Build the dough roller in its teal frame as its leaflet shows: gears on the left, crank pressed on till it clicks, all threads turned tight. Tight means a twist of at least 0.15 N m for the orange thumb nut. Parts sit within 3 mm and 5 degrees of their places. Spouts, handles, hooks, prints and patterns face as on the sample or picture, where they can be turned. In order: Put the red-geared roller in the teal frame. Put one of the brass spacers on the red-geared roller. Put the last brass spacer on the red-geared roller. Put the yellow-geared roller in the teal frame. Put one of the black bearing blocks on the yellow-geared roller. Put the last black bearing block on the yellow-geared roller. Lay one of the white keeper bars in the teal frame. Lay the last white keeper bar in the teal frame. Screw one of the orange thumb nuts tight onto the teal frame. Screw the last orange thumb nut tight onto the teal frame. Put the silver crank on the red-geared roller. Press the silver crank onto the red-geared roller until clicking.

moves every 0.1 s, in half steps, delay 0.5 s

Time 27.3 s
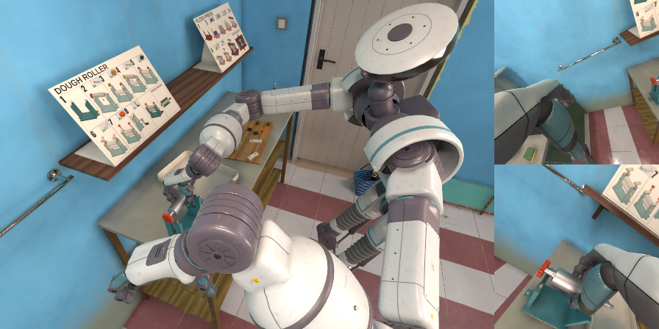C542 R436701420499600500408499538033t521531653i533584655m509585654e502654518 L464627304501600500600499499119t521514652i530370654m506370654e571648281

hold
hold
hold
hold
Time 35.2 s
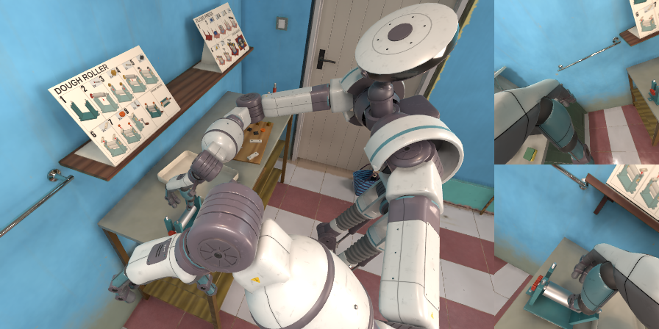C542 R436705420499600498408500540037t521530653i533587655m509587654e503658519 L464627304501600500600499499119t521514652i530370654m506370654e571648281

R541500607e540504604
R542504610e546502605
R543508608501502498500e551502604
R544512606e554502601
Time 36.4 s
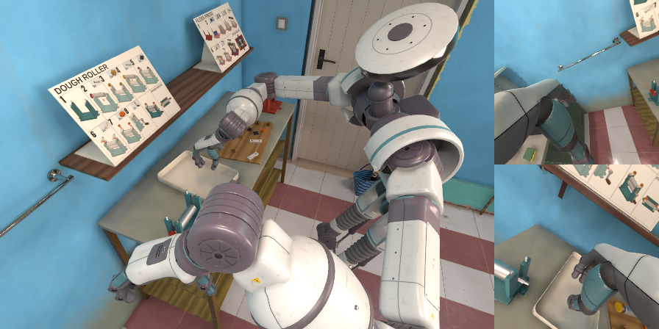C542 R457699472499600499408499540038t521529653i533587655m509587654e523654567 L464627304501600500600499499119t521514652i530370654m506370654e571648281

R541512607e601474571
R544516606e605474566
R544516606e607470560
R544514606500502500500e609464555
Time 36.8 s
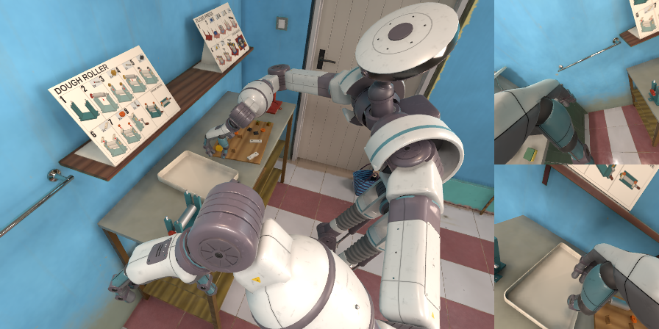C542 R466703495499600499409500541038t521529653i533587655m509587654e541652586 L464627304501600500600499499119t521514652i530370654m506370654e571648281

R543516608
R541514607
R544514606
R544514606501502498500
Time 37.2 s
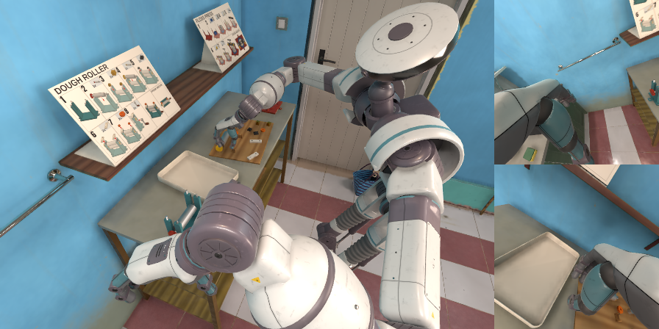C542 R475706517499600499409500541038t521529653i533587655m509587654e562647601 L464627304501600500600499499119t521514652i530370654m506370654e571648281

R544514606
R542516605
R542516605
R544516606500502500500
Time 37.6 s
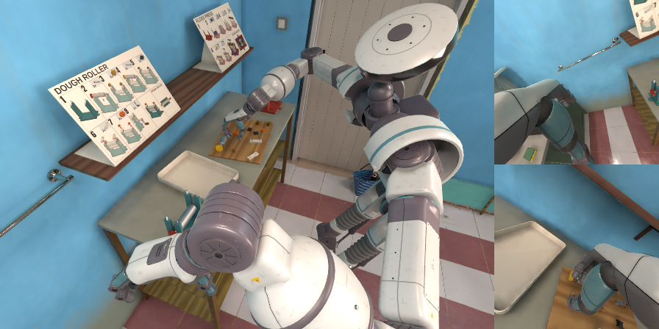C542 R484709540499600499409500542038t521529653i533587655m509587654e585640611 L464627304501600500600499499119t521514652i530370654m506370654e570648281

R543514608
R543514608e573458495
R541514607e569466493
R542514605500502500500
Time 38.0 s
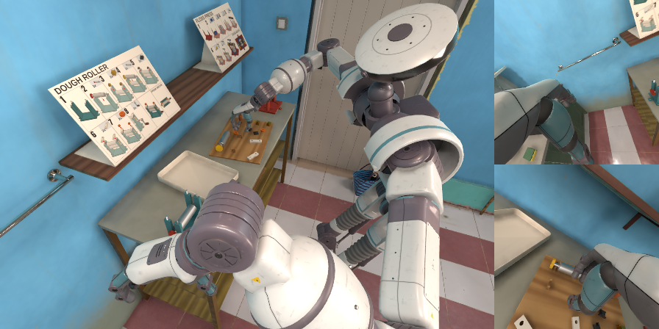C542 R493712562500600499410500543038t521529653i533587655m509587654e607630616 L464627304501600500600499499119t521514652i530370654m506370654e570648281

R544518606
R544516606
R543516603
R537526595
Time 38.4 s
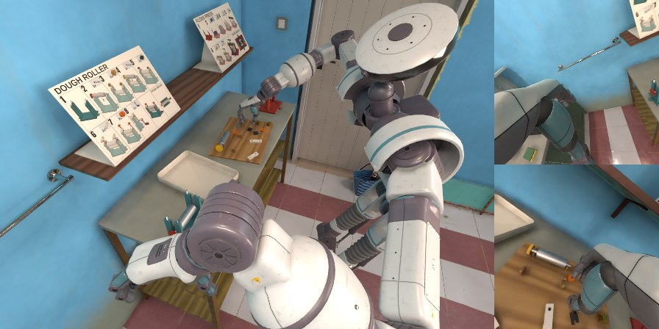C542 R502715585500600499410500544038t521529653i533587655m509587654e624620616 L464627304501600500600499499119t521514652i530370654m506370654e571648281

R532538582502502501500e514496497
R521552554
R511556530
R504552512
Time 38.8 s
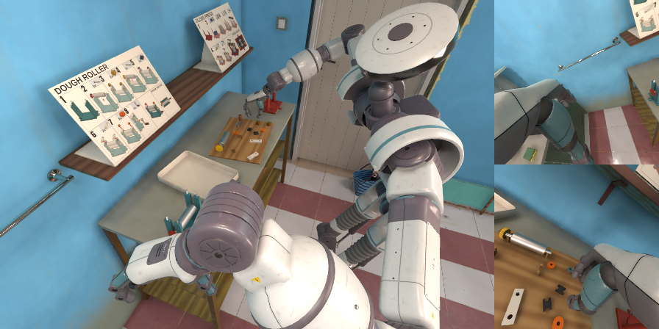C542 R511719607500600499410501544038t521529653i533587655m509587654e635613614 L464627304501600500600499499119t521514652i530370654m506370654e571648281

R501542503
R501522498500500500500
hold
R500500500
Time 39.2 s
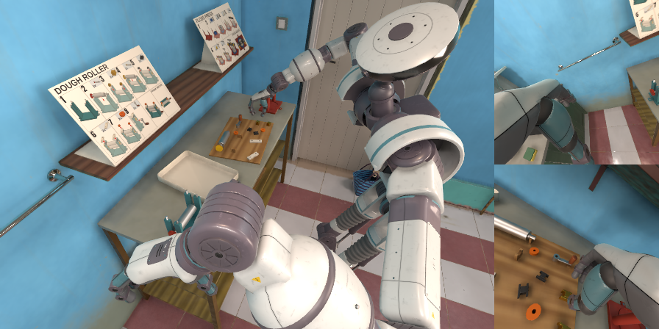C542 R517727622500600500411500545038t521529653i533587655m509587654e639612613 L465627304501600500600499499119t521514652i530370654m506370654e571648281

hold
hold
hold
R498508499500494500500t500503500i500496500m500497500
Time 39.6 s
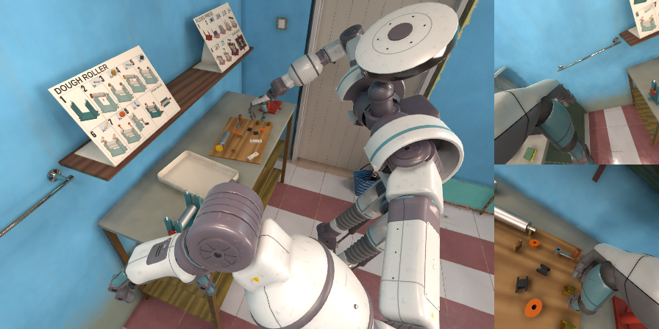C542 R517734623500600500411500545038t521529653i533587655m509587654e635614614 L464627304501600500600499499119t521514652i530370654m506370654e571648281

R497518497500488500500t500504500i500494500m500496500
R497524497500488500500t500504500m500495500
R499524497500492500500t500504500i500494500m500495500
R500518500t500503500i500494500m500496500
R500512500t500503500i500494500m500495500
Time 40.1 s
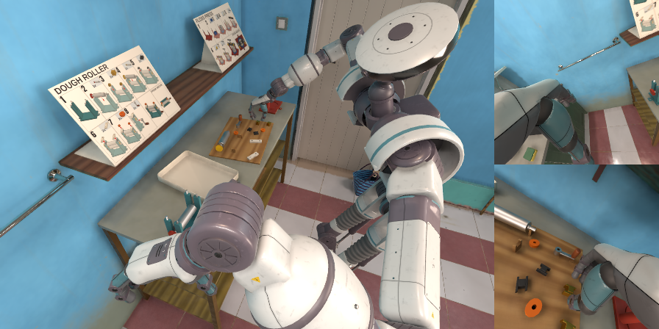C542 R517734623500600500411500545038t521529653i533587655m509587654e635614614 L464627304501600500600499499119t521514652i530370654m506370654e571648281

R500506500t500503500i500494500m500495500
Rt500504500i500494500m500495500
Rt500504500i500494500m500495500
Rt499500500i500498499m501500500
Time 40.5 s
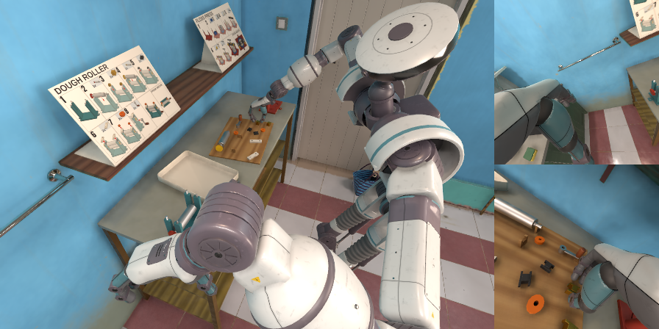C542 R517739622500600500407500538028t521533653i533581655m509582654e633615615 L464627304501600500600499499119t521514652i530370654m506370654e571648281

R500496500t500505499i499497499m500499499
R500480500t501510497i499496498m500497498
R500458500t502513497i499494498m499495498
R499442493500498500500
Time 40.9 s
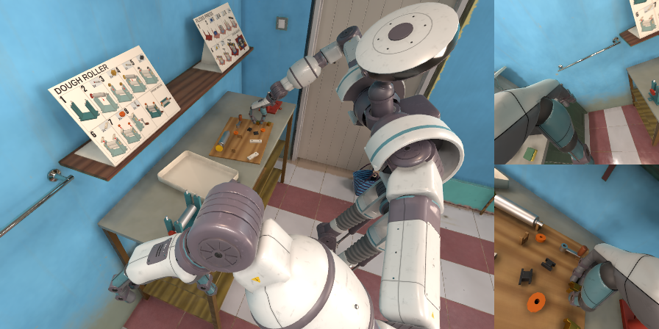C542 R517740622500600500407500538019t521536653i534574655m509576654e632616615 L464627304501600500600499499119t521514652i530370654m506370654e571648281

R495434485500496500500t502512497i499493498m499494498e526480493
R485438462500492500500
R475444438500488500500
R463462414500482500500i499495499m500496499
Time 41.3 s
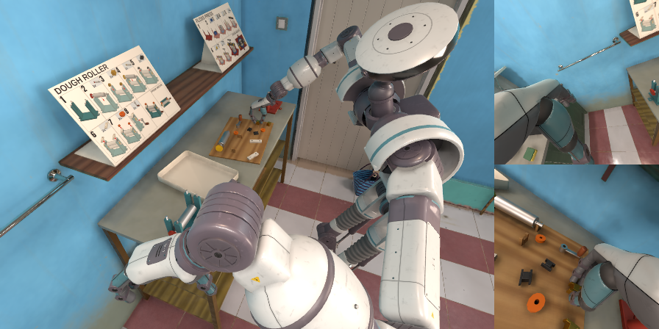C542 R517739622500600500407500538018t521537653i534573655m509576654e632615615 L464627304501600500600499499119t521514652i530370654m506370654e571648281

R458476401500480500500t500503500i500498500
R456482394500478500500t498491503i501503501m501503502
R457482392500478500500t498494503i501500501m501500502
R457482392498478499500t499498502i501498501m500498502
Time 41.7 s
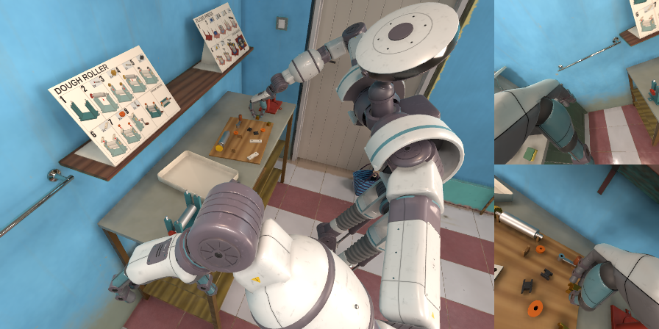C542 R516726618500600500406500535010t522541652i533571654m508573653e637611613 L464627304501600500600499499119t521514652i530370654m506370654e571648281

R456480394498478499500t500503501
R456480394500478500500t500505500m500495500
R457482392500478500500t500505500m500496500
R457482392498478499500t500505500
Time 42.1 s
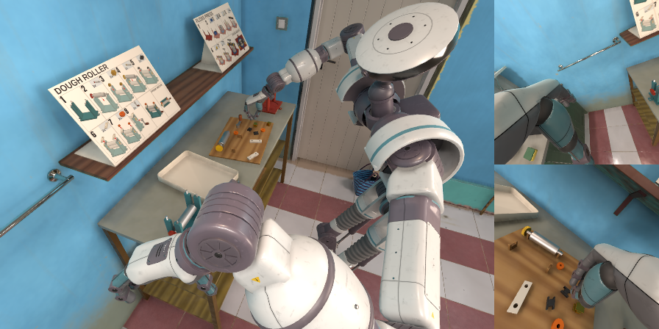C542 R507720599500600501402500522000t523548651i533566653m509570653e633613614 L464627304501600500600499499119t521514652i530370654m506370654e571648281

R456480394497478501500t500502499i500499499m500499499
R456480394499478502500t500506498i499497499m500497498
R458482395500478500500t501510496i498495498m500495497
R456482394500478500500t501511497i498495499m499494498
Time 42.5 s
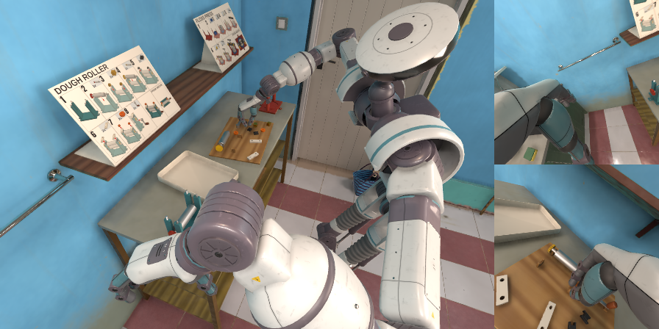C542 R498716576500600501400500506000t522546653i534565655m509568655e623619616 L464627304501600500600499499119t521514652i530370654m506370654e571648281

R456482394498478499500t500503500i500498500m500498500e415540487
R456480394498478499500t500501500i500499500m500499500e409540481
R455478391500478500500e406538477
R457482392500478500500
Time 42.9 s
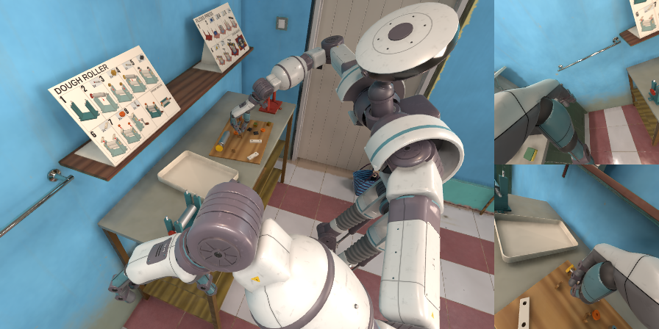C542 R489712554500600500401500490000t522550653i534564654m509565654e610628616 L464627304501600500600499499119t521514652i530370654m506370654e571648281

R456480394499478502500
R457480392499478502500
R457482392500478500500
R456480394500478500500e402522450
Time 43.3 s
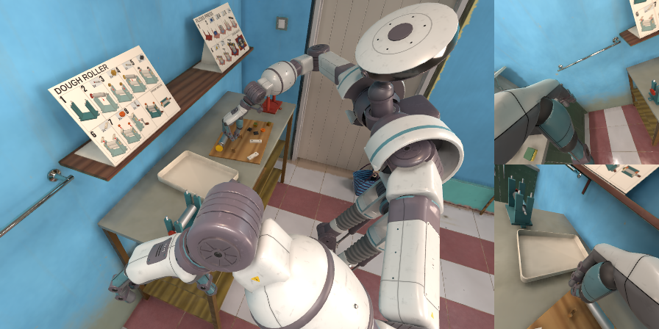C542 R480708531501600500403501474000t521551653i534564655m509563654e592638613 L464627304501600500600499499119t521514652i530370654m506370654e570648281

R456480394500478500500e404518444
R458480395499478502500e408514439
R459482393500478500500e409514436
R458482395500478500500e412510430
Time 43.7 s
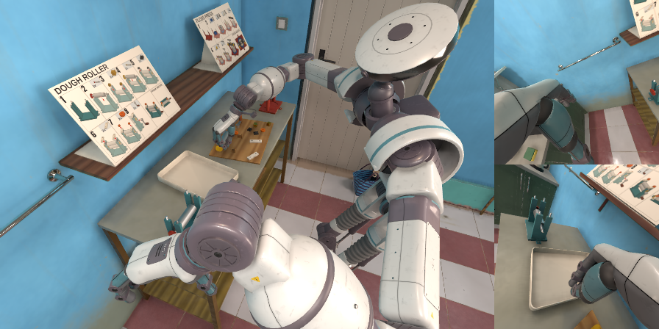C542 R471704508500600500409500459000t521550653i533564655m509563654e571646605 L464627304501600500600499499119t521514652i530370654m506370654e570648281

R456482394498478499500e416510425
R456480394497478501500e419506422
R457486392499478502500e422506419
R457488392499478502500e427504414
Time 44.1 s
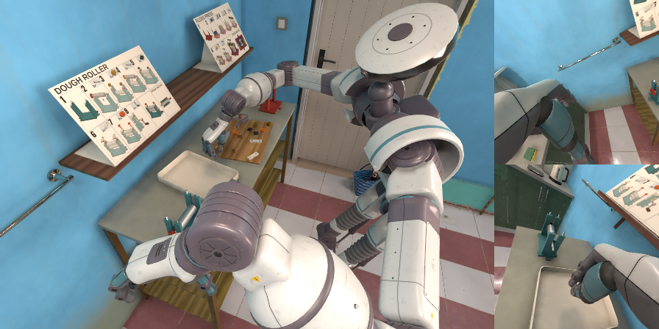C542 R462700486501600501417501444000t521550653i533564655m509563654e550650593 L464627304501600500600499499119t521514652i530370654m506370654e571648281

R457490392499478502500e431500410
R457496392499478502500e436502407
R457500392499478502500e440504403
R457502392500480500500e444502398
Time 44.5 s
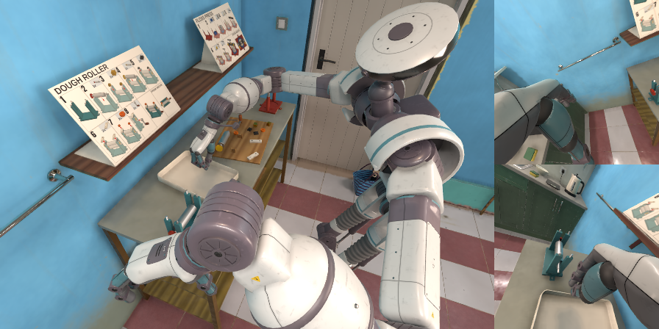C542 R453696463501600500427501432000t521550653i533564655m509563654e532652577 L464627304501600500600499499119t521514652i530370654m506370654e571648281

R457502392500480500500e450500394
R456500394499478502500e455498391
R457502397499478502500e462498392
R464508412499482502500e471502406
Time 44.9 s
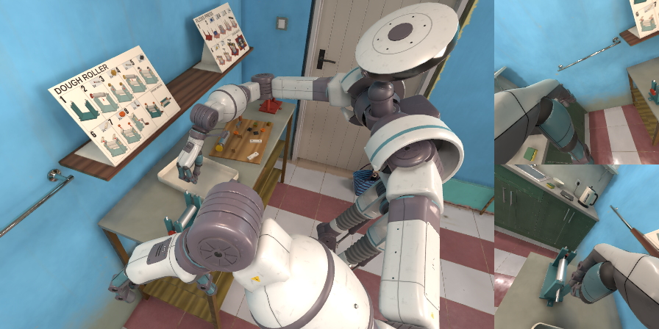C542 R444694441501600501439501421000t521550653i533564655m509563654e517652558 L464627304501600500600499499119t521514652i530370654m506370654e571648281

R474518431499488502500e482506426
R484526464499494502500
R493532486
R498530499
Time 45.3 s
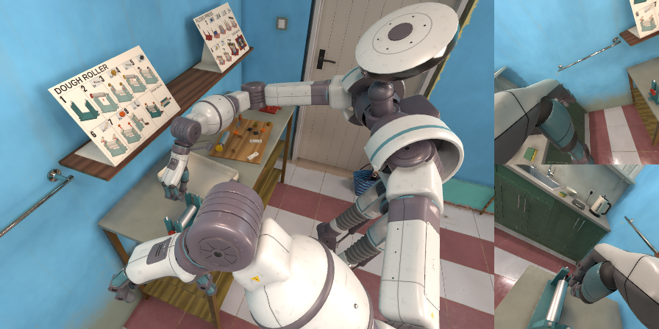C542 R435694418501600501453502412000t521550653i533564655m509563654e506652535 L464627304501600500600499499119t521514652i530370654m506370654e571648281

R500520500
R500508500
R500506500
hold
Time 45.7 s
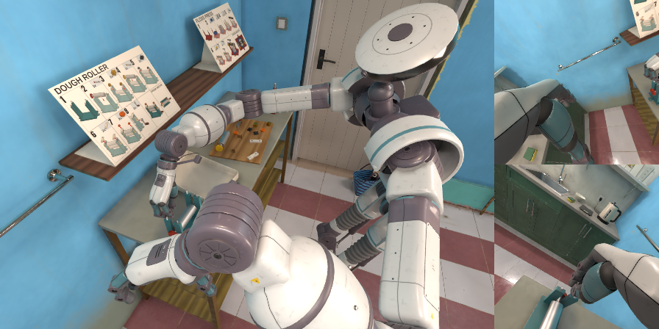C542 R429698403501600501462502408000t521550653i533564655m509563654e502653518 L464627304501600500600499499119t521514652i530370654m506370654e571648281

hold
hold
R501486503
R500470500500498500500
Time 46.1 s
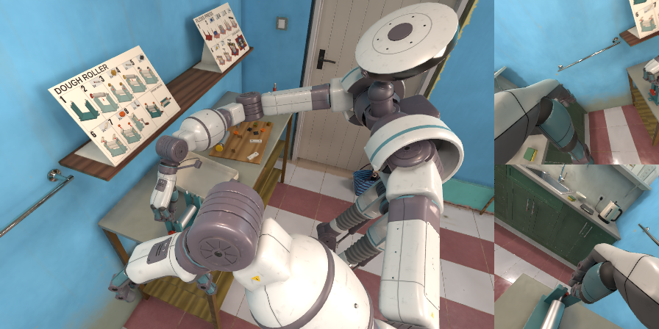C542 R429702403501600501462501408000t521550653i533564655m509563654e502655518 L464627304501600500600499499119t521514652i530370654m506370654e571648281

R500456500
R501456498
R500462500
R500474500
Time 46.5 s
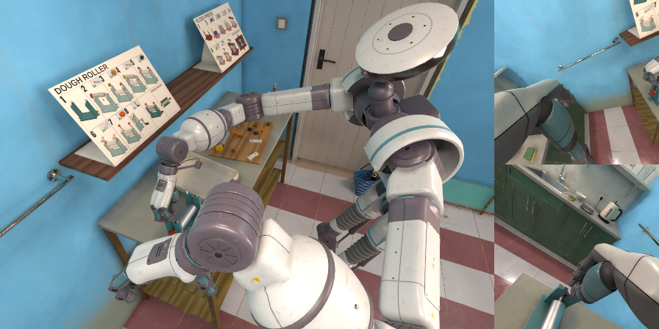C542 R429702403501600501461501408000t521550653i533564655m509563654e502656518 L464627304501600500600499499119t521514652i530370654m506370654e571648281

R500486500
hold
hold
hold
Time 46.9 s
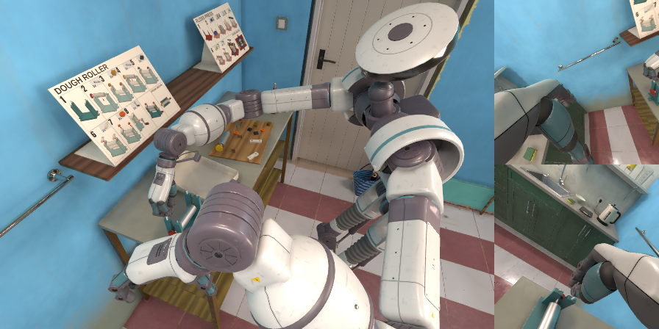C542 R429694403500600501462501407000t521550653i533564655m509563654e501652518 L464627304501600500600499499119t521514652i530370654m506370654e571648281

Rt500501500i500502501
Rt499487503i501515504m499494493
Rt500472504i499538504m497485471
Rt497451501i492554500m498487452
Rt501451498i489548496m499497451
Ri492530494m501505468
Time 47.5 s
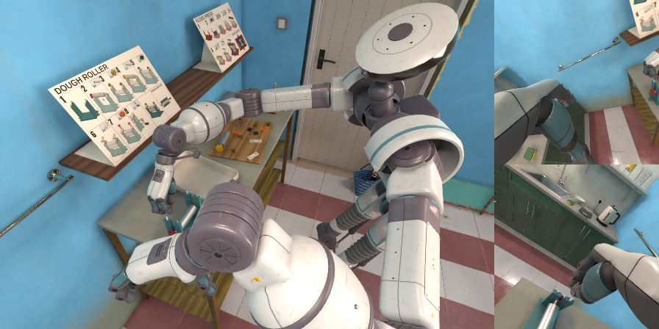C542 R429691403501600501462501407000t521550653i533564655m509563654e501651518 L464627304501600500600499499119t521514652i530370654m506370654e571648281

Rt502480496i494513496m502505486
Rt501491497
hold
Rt500497499i499503499
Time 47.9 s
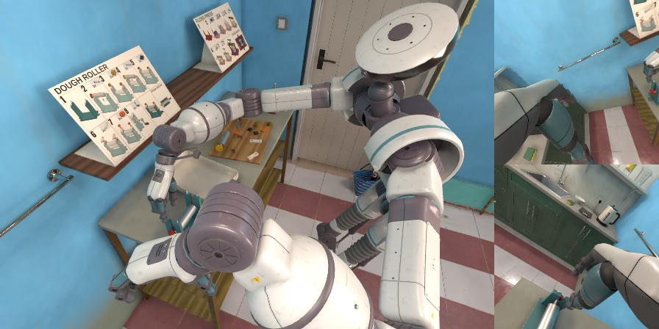C542 R429691403501600501462501407042t520516657i530608659m506548616e501651518 L464627304501600500600499499119t521514652i530370654m506370654e571648281

hold
hold
hold
R510500523498506499500t500507502i500499501e506496533
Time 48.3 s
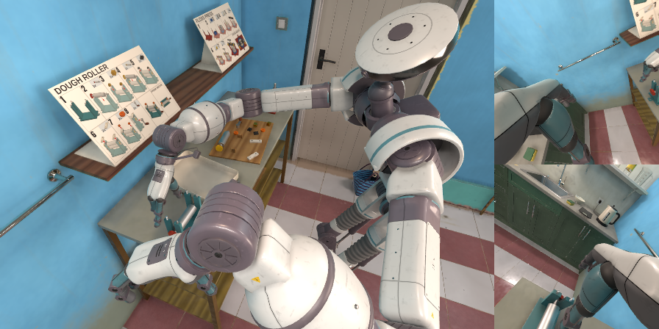C542 R429691403501600501462501407082t522488652i522627654m508554594e501651518 L464627304501600500600499499119t521514652i530370654m506370654e571648281

R520500551497514497500t500511502i500495502
R529498583493524495500t500513501i500492501
R539500602492532493500t500512500i500490501
R541500613493536491500t500510499i500490500e548510621
R543500612493538491500t500510500i500490500e554504617
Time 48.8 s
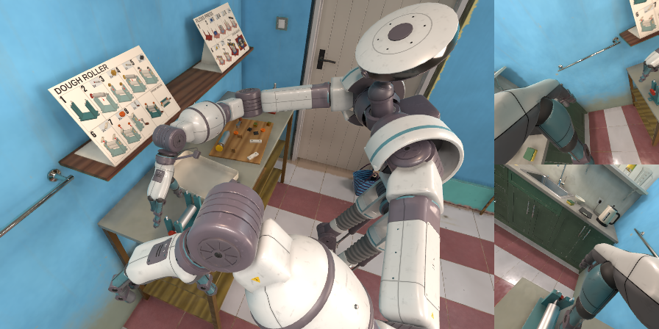C542 R429691403501600501462501408085t522486652i522629653m509554594e501651518 L464627304501600500600499499119t521514652i530370654m506370654e571648281

R542500610491538490500t500510500i500490500e559504610
R543500608491536490500t500511500i500489500e563504605
R542504610494536489500t500512500i500489500e568504599
R542506610493536491500t500511500i500489500e574502594
